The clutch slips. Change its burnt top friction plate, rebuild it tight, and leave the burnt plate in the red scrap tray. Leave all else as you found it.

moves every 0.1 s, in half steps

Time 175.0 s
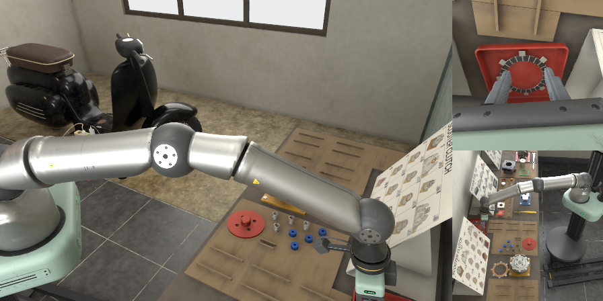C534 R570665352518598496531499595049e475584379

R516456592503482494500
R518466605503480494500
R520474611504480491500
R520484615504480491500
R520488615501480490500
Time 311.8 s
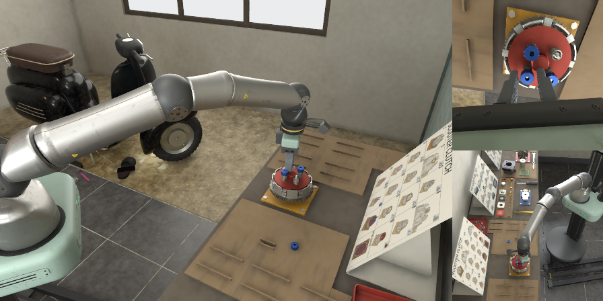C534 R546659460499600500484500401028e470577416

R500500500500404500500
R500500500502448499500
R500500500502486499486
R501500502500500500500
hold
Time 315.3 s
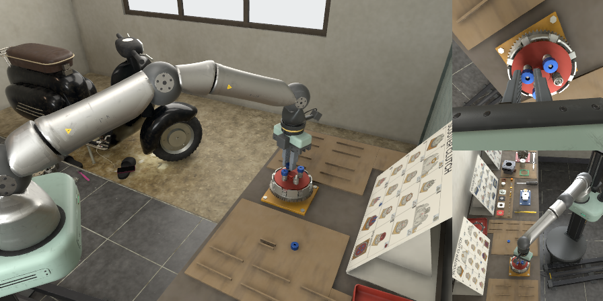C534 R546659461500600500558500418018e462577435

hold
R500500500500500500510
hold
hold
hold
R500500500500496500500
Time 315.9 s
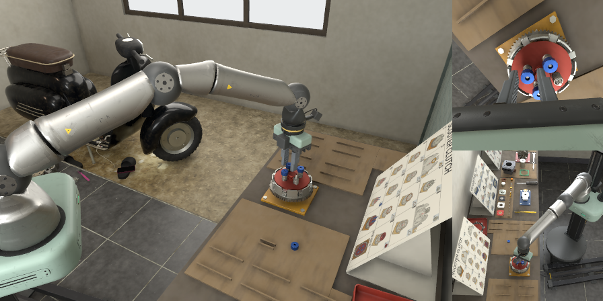C534 R546659461500600500558500418028e462577435

R500500500500460500500
R500500500500412500500
R500500500500388500500
R502498499500386500500
R500498500500384500500
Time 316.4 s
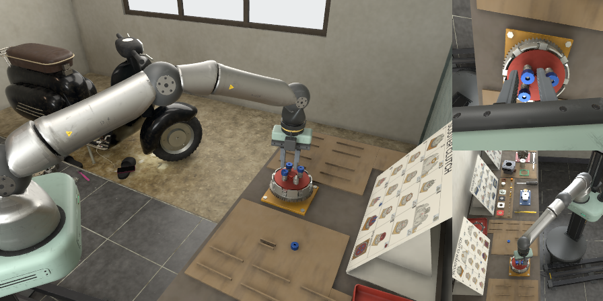C534 R546659461500600500599500483028e463576433

R500500500500384500500
R500502500500384500500
R500502500501384502500
R499500498501384502500
R500500500502384499500
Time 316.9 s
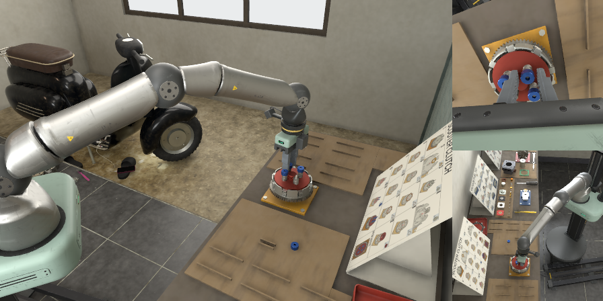C534 R546659461499600500558500582028e465575429

R500500500502384499500
R500500500500384500500
R500498500500384500500
R500500500500384500500
R500500500500384500500
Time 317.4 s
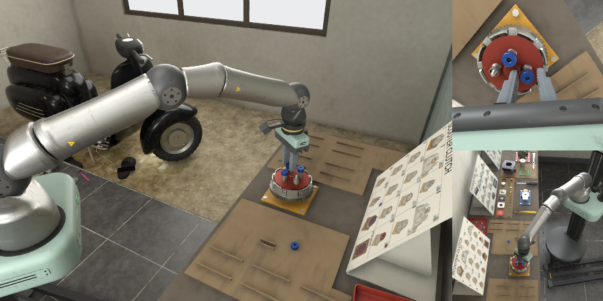C534 R546659461500600500461500592028e467575424

R500500500500384500500
R500500500500384500500
R499500498500384500500
R500500500500384500500
R500500500500384500500
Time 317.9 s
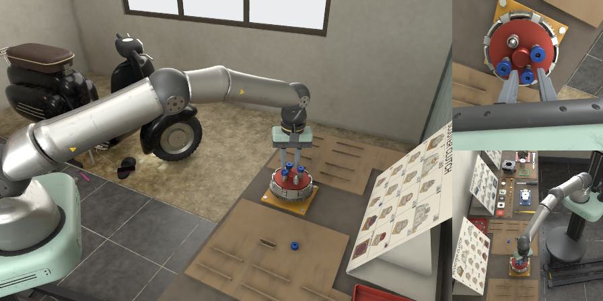C534 R546659461500600500400500494028e469576420

R500502500500384500500
R500500500500384500500
R500500500502384499500
R500500500502384499500
R500500500500384500500
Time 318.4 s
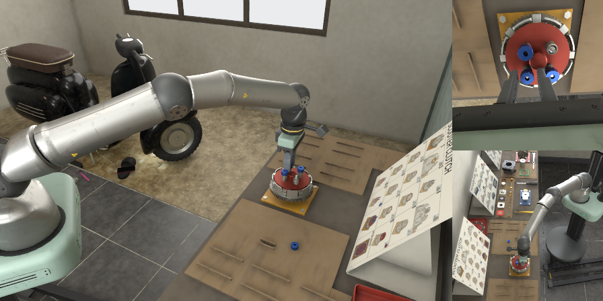C534 R546659460500600500463500407028e470577416

R501500502500388500500
R502500499500426500500
R499500498500472500486
hold
R500500500
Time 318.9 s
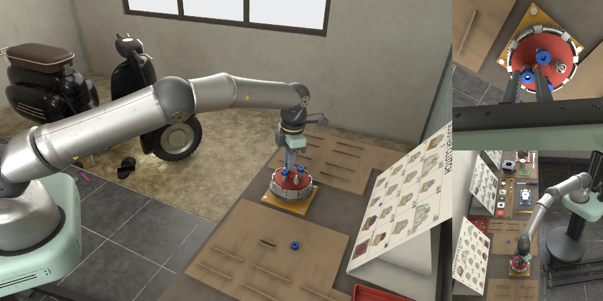C534 R546659461500600500518500402019e471578414

hold
R500500500500504500500
R500500500500540500492
R500500500500588500500
R500500500500610500500
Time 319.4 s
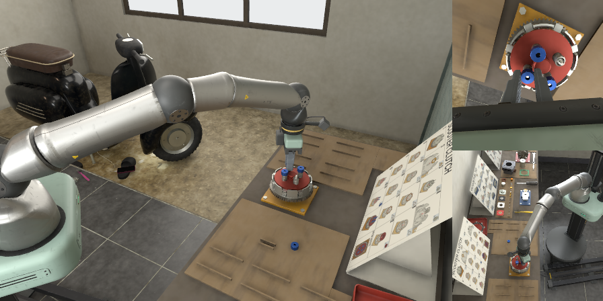C534 R546659461500600500495500400019e471577415

R500500500500616500500
R502500499500616500500
R502500499498616501500
R502500499498616501500
R500500500498616501500
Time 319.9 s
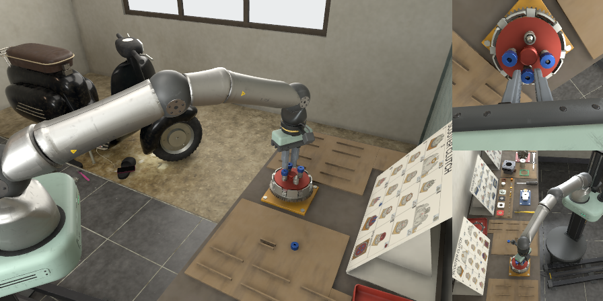C534 R546659461500600500404500471019e469576419

R499500498498616501500
R499500498498616501500
R499500498498616501500
R499500498498616501500
R499500498498616501500
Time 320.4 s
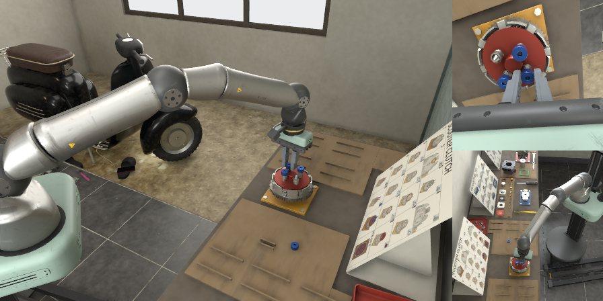C534 R546659461500600500432500574019e467575424

R499500498498616501500
R499500498498616501500
R499500498500616500500
R500500500500616500500
R500500500498616501500
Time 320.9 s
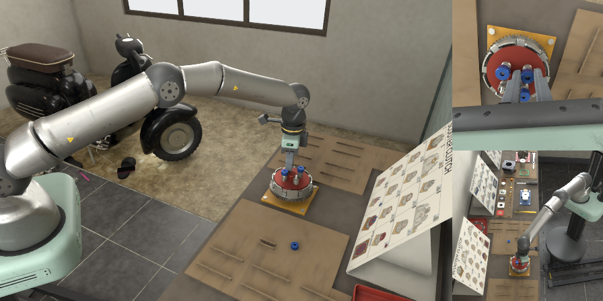C534 R546659461500600500537500593019e465575428

R500500500500616500500
R500500500500616500500
R500500500498616501500
R500500500498616501500
R500500500500616500500
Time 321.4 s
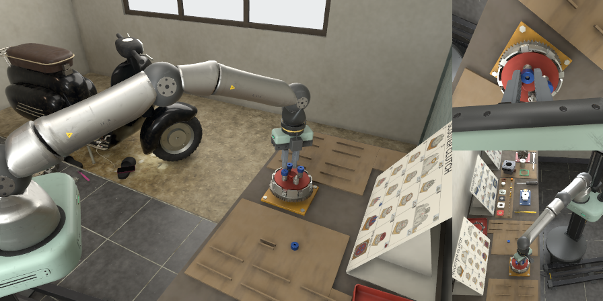C534 R546659461499600500600501506019e463576432

R500500500500616500500
R500500500498616501500
R500500500498612501500
R500500500500576500500
R500500500500528500500
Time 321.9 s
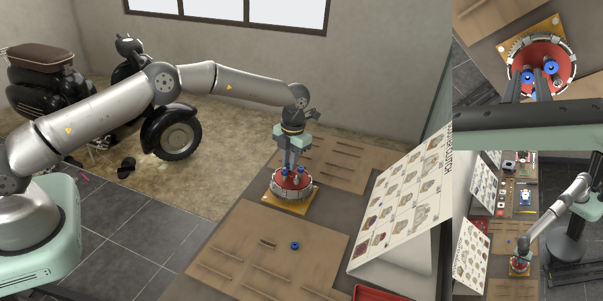C534 R546659461500600500563501422019e462577436

hold
hold
R500500500500500500510
R500500500500500500509
hold
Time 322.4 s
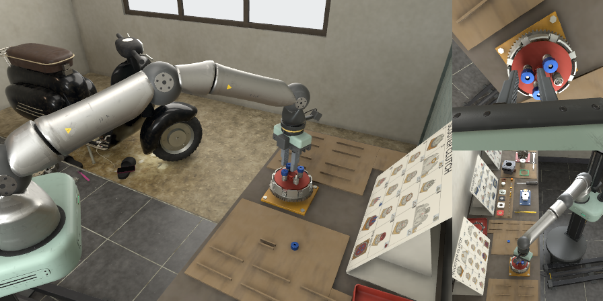C534 R546659461500600500558500419028e462577436

R500500500
R500500500500482500500
R500500500500436500500
R500500500500398500500
R500500500500386500500
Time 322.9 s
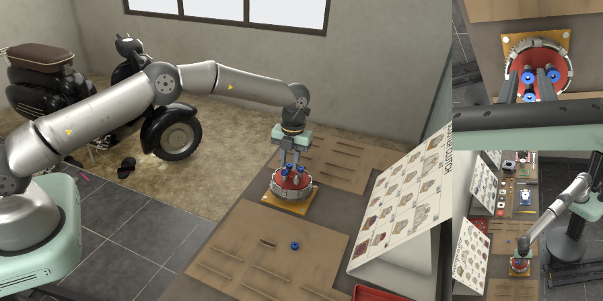C534 R546659461500600500592500462028e462577434

R502500499500384500500
R500500500500384500500
R500500500500384500500
R500500500502384499500
R500500500501384502500
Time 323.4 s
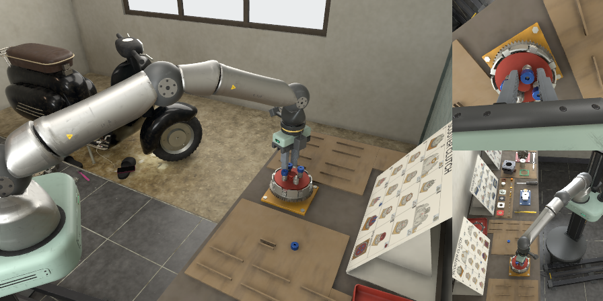C534 R546659461500600500575500567028e464575430

R499500498500384500500
R500500500500384500500
R500498500500384500500
R501500502500384500500
R500500500500386500500
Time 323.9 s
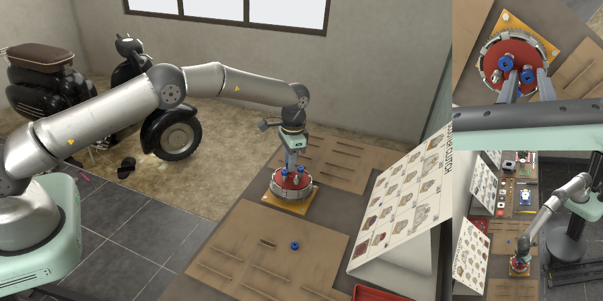C534 R546659461500600500483500599028e466575426

R500500500500384500500
R499500498500384500500
R499500498500384500500
R500500500500384500500
R500500500500386500500
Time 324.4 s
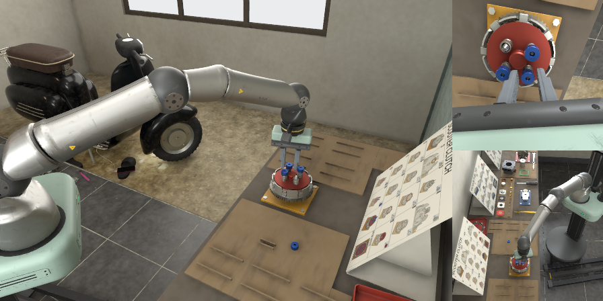C534 R546659461500600500401500517028e468575421

R500500500500384500500
R500502500500384500500
R501502502500384500500
R500500500500404500500
R500500500500450500500
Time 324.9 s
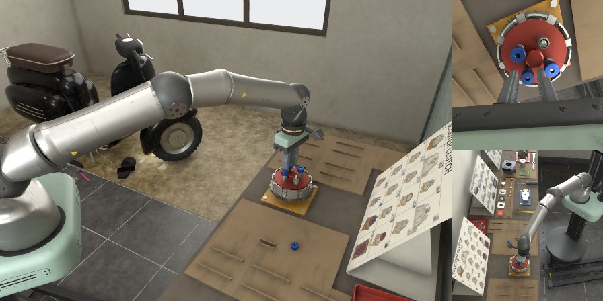C534 R546659461500600500432500427028e470577418

R500500500500486500484
R500500500
hold
hold
R500498500500518500500
R500498500500564500490
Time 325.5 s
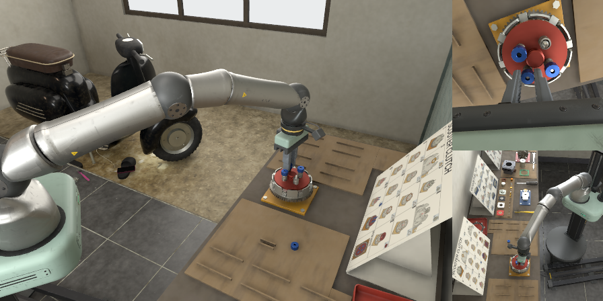C534 R546659461500600500430500429019e470577418

R500498500500602500500
R500498500500614500500
R500498500500616500500
R500498500500616500500
R500498500498616501500
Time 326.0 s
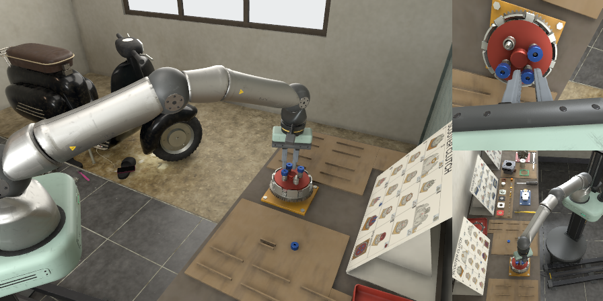C534 R546659461500600500404500527019e468575422

R500498500498616501500
R500498500500616500500
R500498500500616500500
R500498500500616500500
R500498500500616500500
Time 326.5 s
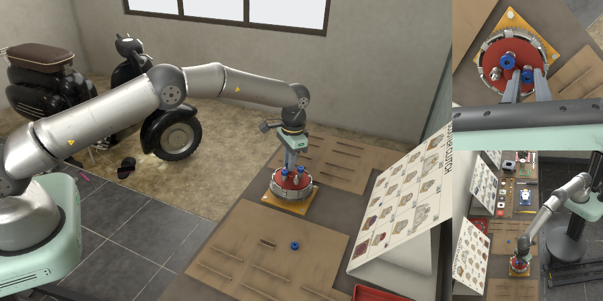C534 R546659461500600500483499599019e466575426

R500498500498616501500
R500498500498616501500
R500498500500616500500
R500498500500616500500
R500498500498618501500
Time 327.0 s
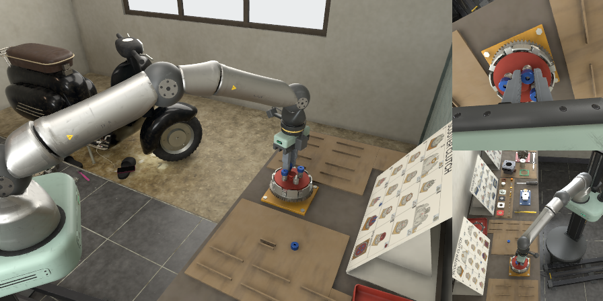C534 R546659461500600501574500568019e464575430

R500498500498618501500
R500500500500616500500
R500500500500616500500
R500500500498618501500
R499500498498620501500
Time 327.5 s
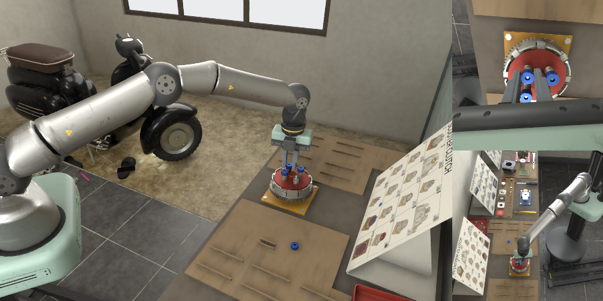C534 R546659461499600500588501453019e463577434

R500500500499600498490
R500500500499554498490
R500500500500516500510
hold
hold
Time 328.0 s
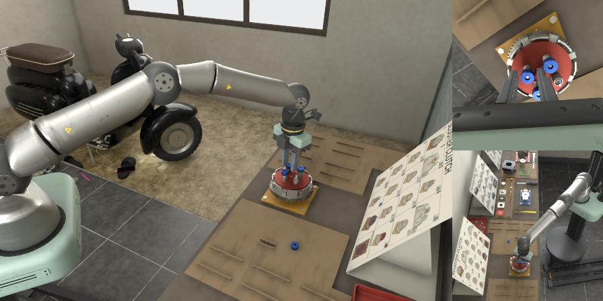C534 R546659461500600500558500419028e462577436

hold
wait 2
R500480500
R500460496500494500500
R498458476500466500500
R496468449500434500500
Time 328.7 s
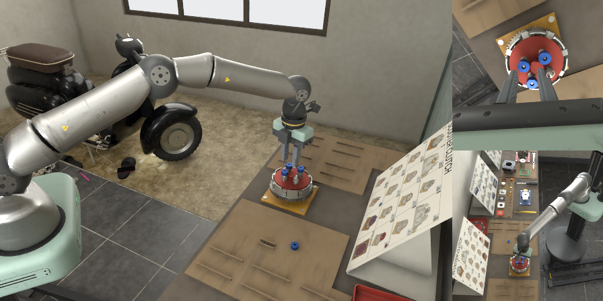C534 R545652457500600500572500431028e461573435

R497478426500412500500
R493488412500398500500e502442443
R492496405500390500500
R492500405500390500500
R492508405500390500500
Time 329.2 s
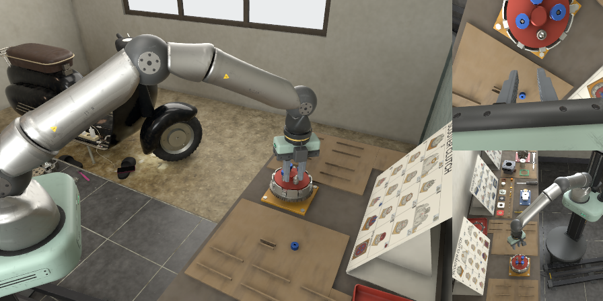C534 R543650432500600500597500524028e461558420

R492514405500390500500
R493522407499390503500
R495528411498390501500
R494540413500390500500
R493550423500392500500
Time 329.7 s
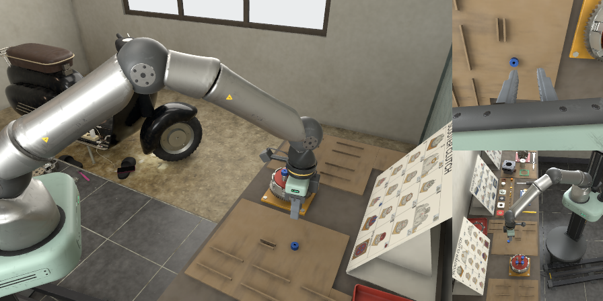C534 R542658407500600500526500596028e463554400

R496562445500400500500
R497564467500412500500
R497550483500436500500
R500532496500462500500
R501516502500482500500
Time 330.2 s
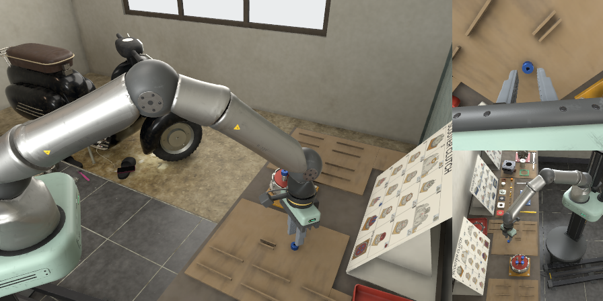C534 R541671400500600500467500594028e468560390

R500504500
hold
hold
R501520502
R501538502
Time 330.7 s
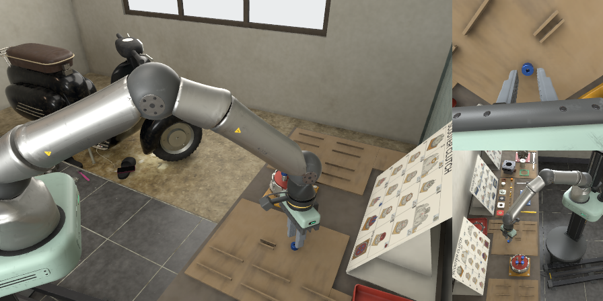C534 R541673401500600500464500593028e468562390

R500538500
R502524499
R500514500
R500508500500500500485
hold
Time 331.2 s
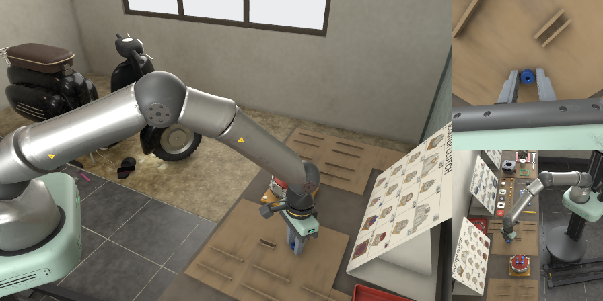C534 R541680401500600500465500594026e470566390

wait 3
R500500500500500500494
hold
hold
R500476500
R501452502500492500500
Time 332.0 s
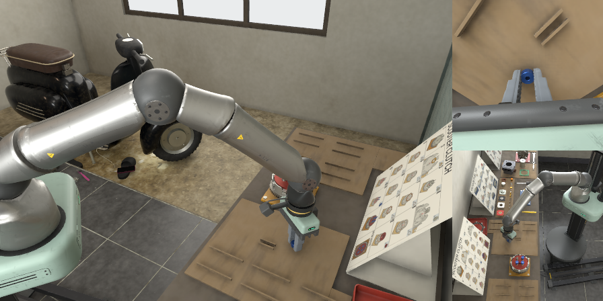C534 R541676401500600500464500593018e470565390

R502436508500456500500
R502432515500416500500
R503430530500394500500
R506434547500388500500
R512446562500386500500
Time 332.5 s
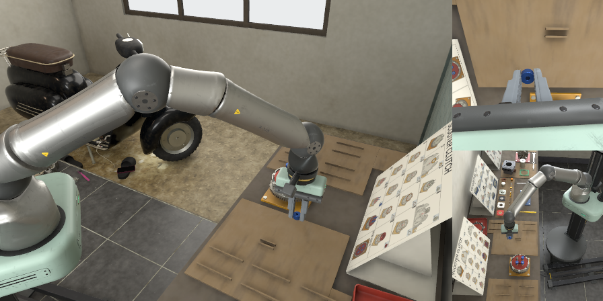C534 R543658409500600500405500531018e466557387

R512458569500386500500
R513468575500388500500
R513474580500386500500
R513486583500386500500
R514492582500386500500
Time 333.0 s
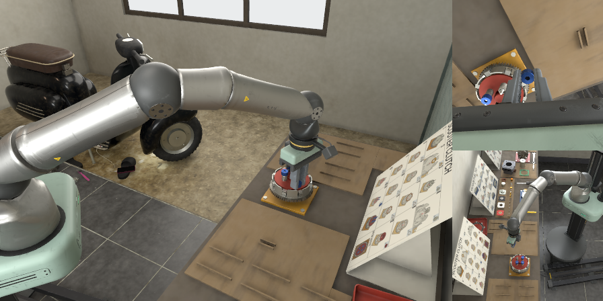C534 R546650431500600500429499429018e469562392

R514500582502386499500
R513510580502390499500
R509520564500406500500
R507526544500426500500
R506518522502458499500
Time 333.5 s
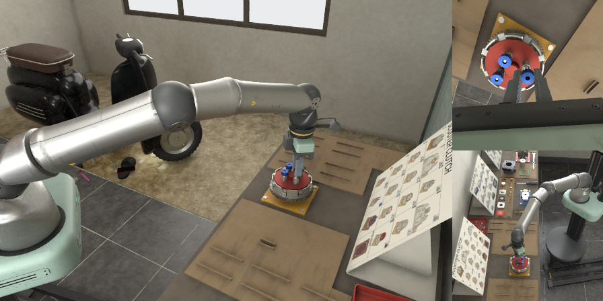C534 R549655448499600500509500400018e473576403

R501506506
hold
R500500500500500500500
hold
hold
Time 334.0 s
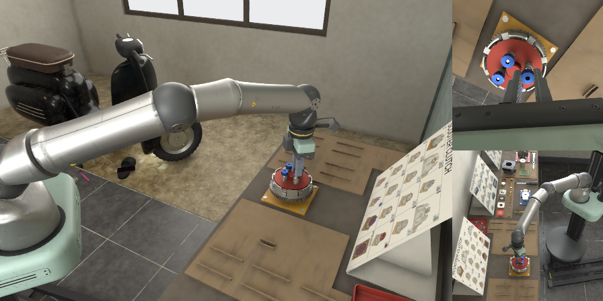C534 R549655448500600500511500401018e473577403

R499502498
R500506500
R500510500
R500512500
R500510500
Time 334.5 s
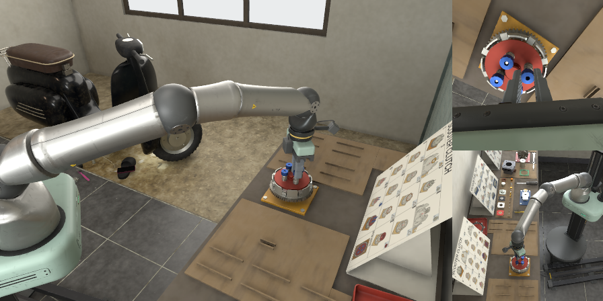C534 R549657448500600500511500401018e473577403

R500510500
R500508500
R500506500500508500500e501506495
R500504500500550500500
R500504500500594500500
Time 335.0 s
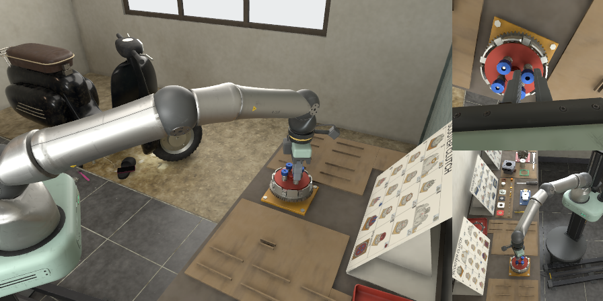C534 R549658448500600500484500401018e474578403

R501504502500612500500
R501504502500616500500
R500504500500618500500
R500504500500618500500
R500504500498618501500
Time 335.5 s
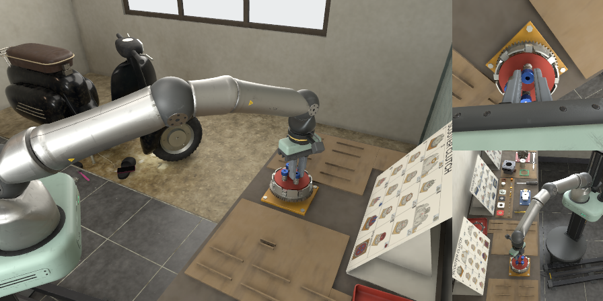C534 R549658448500600500404500471018e472575407

R500504500498618501500
R500504500500616500500
R500504500500618500500e497496511
R500504500498618501500
R500504500500616500500
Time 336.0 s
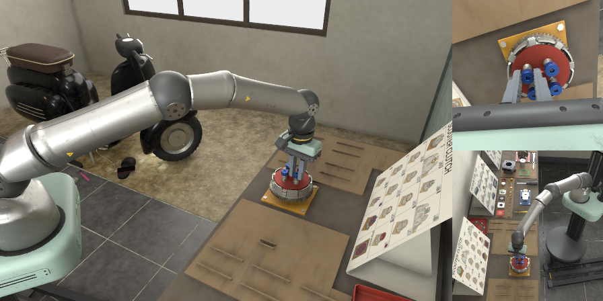C534 R549658448500600500432500574018e471574411

R500504500500618500500
R500504500500618500500
R500504500500616500500
R500504500500616500500
R500502500500618500500
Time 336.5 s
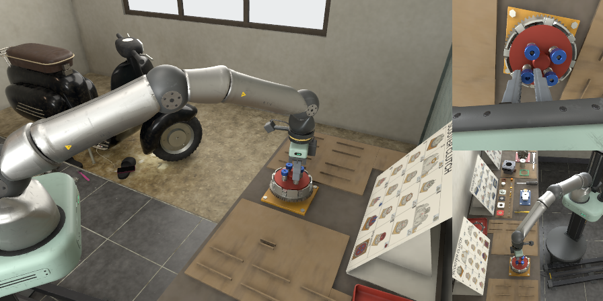C534 R549658448500600500537500593018e469572416

R500502500500618500500
R500502500500616500500
R500502500500616500500
R500502500500616500500
R501502502500616500500
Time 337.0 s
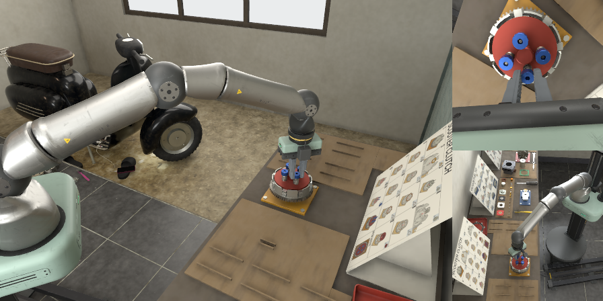C534 R549658448500600500600500506018e467572422

R501502502500616500500
R500502500500616500500e497502511
R500502500500616500500
R500502500500608500500
R501498502500566500500
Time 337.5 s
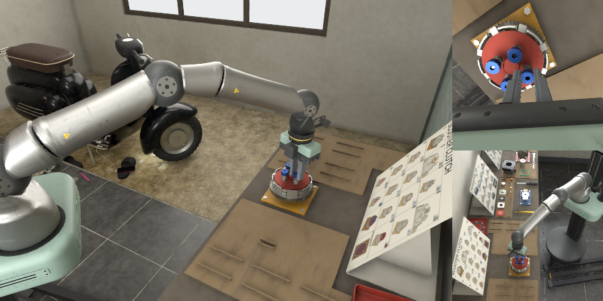C534 R549658448500600500555500417018e466573426

R501492502500522500500
hold
hold
R500500500500500500500
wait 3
R500500500500500500510
hold
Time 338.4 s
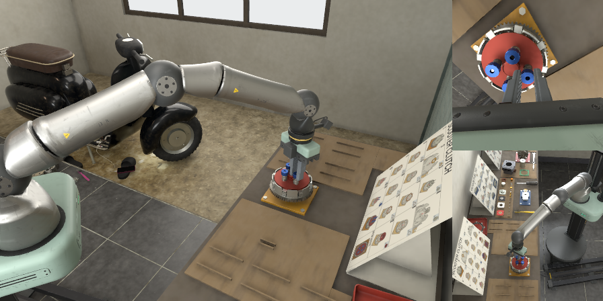C534 R549658448500600500552500414028e465573426

hold
hold
R500500500500496500500
R500500500500458500500
R500502500500412500500
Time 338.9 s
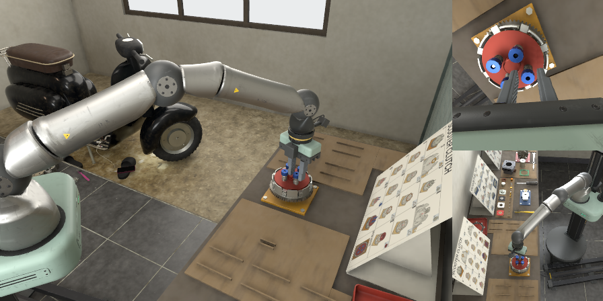C534 R549658448500600500570500429028e465573426

R500502500500390500500
R500500500500384500500
R500500500500384500500
R500500500501384502500
R500500500501384502500
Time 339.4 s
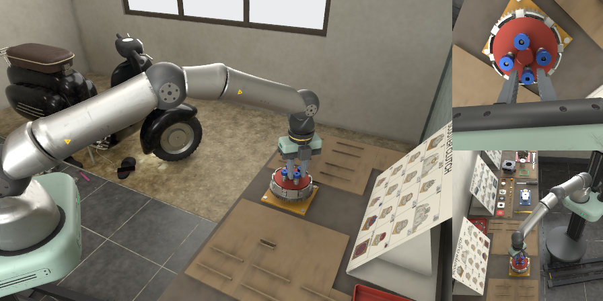C534 R549658448500600500595500532028e467573421

R500500500500384500500
R500500500500384500500
R500500500500384500500
R499500498500384500500
R500500500500384500500
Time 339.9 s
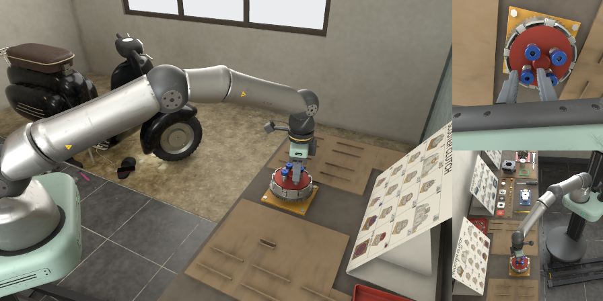C534 R549658448500600500512500599028e469572417

R500500500500384500500
R500502500501384502500
R500500500500384500500
R500500500500384500500
R500498500500384500500e508508477
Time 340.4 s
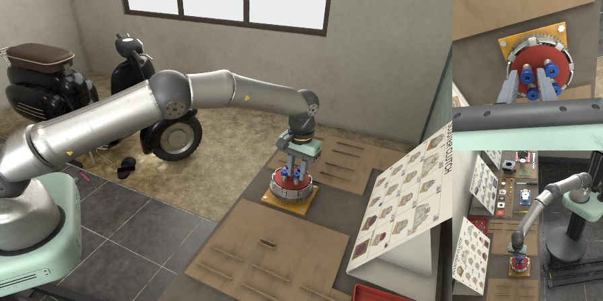C534 R549658448500600500422500563028e470574412

R500502500500386500500
R500500500500386500500
R500500500500384500500
R500500500500384500500
R500500500500384500500
